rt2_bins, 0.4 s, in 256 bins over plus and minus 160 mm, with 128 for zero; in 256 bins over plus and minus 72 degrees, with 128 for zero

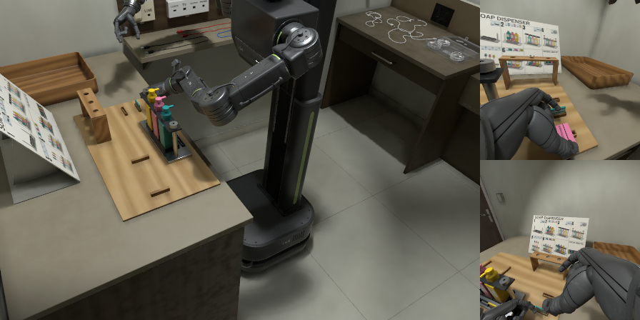R 445 -329 1060, 0 66 -75, 100 1 0, 35, tips 13 7 105, 13 72 106, 5 36 62, -9 34 55, -18 33 50. L 416 -237 864, 1 -72 -69, -100 -1 0, 40, tips 12 -3 105, 12 -75 105, 5 -36 62, -9 -34 56, -18 -33 50. Base. Camera 818 1045 1698, -41 -63 -66, -86 51 4

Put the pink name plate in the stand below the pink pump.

0 128 128 128 128 128 128 143 128 128 128 128 128 128 128 128 128 128 128 128 128 128 128 128 128 123 128 128 128 126 128 128 128 128 128 128 128 128 128 128 128 128 128 128 128 128 128 128
